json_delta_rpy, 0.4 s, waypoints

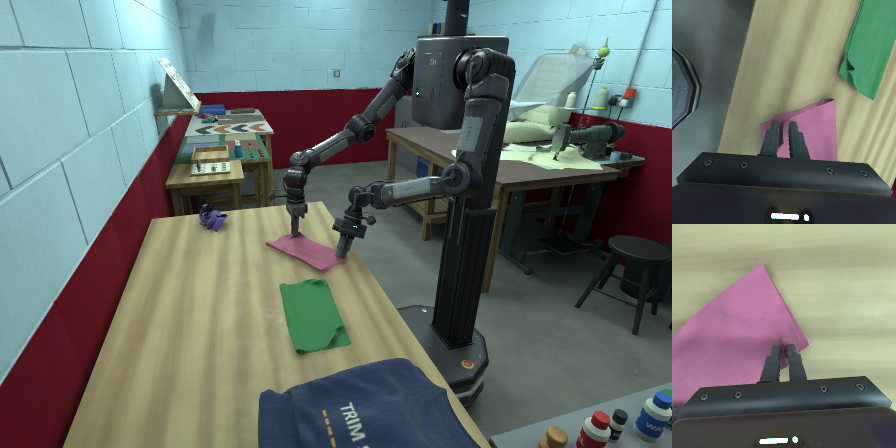R 576 -125 830, 8 5 -100, 5 -100 -4, 11. L 452 82 823, 40 25 -88, 87 19 45, 13. Base. Camera 788 1158 1463, -26 -87 -42, -96 28 0

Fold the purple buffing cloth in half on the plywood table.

{"right": {"position": {"x": 4.0, "y": -12.8, "z": 7.2}, "rotation": {"roll": -0.1, "pitch": -0.1, "yaw": 0.1}, "grip": 0.30}, "left": {"position": {"x": -17.2, "y": -7.1, "z": 8.8}, "rotation": {"roll": -0.7, "pitch": 1.0, "yaw": -0.6}, "grip": 0.20}, "base": {"forward": 0.1, "left": -0.1, "turn_left": 0.0}}
